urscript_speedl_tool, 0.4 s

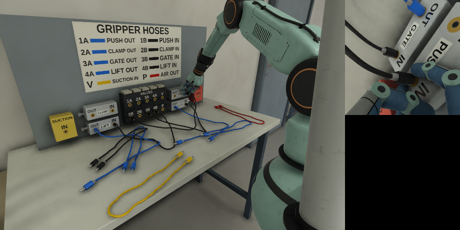R 94 296 1075, -31 89 35, -56 -46 68, 33, tips 0 29 102, 20 10 146, -20 11 146. Base. Camera 413, 0 37 93, 100 1 0

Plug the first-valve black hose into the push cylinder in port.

speedl(in_tool([-0.001, -0.020, -0.011, 0.00, 0.00, 0.00]), a=5)
rq_move(190)
set_thumb([0.000, 0.000, 0.000])
set_index([0.005, 0.009, 0.005])
set_middle([-0.001, 0.001, 0.003])
set_base([0.000, 0.000, 0.000])
